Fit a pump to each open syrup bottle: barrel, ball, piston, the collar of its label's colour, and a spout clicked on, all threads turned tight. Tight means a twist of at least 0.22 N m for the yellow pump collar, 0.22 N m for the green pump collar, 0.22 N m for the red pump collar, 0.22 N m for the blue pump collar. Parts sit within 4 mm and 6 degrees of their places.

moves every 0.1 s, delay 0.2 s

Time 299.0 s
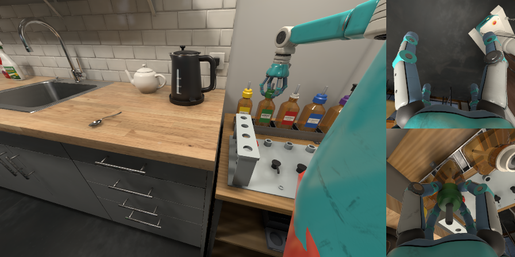C533 R590556406499600500488499401042t500471623i526500623m500527623r470500623e603491336 L369534244500600500568500574126t500573623i573500623m500427623r427500623e383482173 E453533

R501499500500554500500t500515494m500478490r522500491
R500498500500554501500
R500499499500555501500e501497500
R500499499500555500500
R501498499500554500500
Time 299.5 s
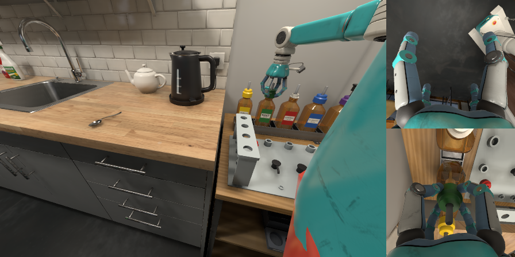C533 R590557406499600500414500448037t500474623i524500622m500525622r473500622e603492336 L369534244500600500568500574126t500573623i573500623m500427623r427500623e383482173 E453533

R501498500500554500500
R501499500500554500500
R500499500500555501500
R500499499500555501500
R501499499500554500500
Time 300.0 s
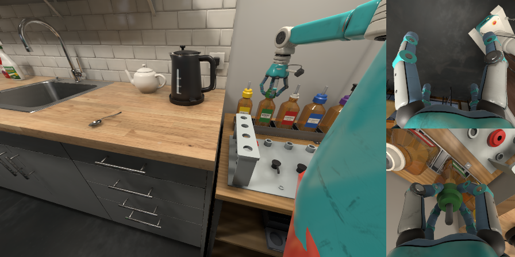C533 R590557406500600500411500545037t500474622i524500622m500525622r473500622e603492336 L369534244500600500568500574126t500573623i573500623m500427623r427500623e383482173 E453533

R501499499500555500500
R501499500500555500500
R501499500500555500500
R501499499500554500500
R500499499500554500500
